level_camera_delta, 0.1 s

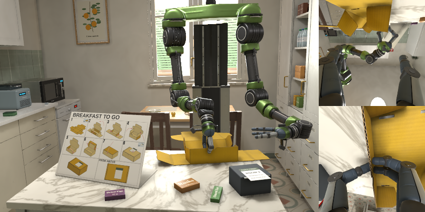R 216 469 1266, 1 99 -13, -5 13 99, 0, tips 0 -7 127, 12 8 130, -12 8 130. L 453 394 1310, -98 7 21, -22 -10 -97, 126, tips 0 76 146, 12 -74 147, -12 -74 147. Base. Camera 1381, -1 18 98, 100 4 0

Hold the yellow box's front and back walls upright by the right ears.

R499500488499507500501t500514491i500488493m500488492 L500500500t500500500i500500501m500500500 B500500500
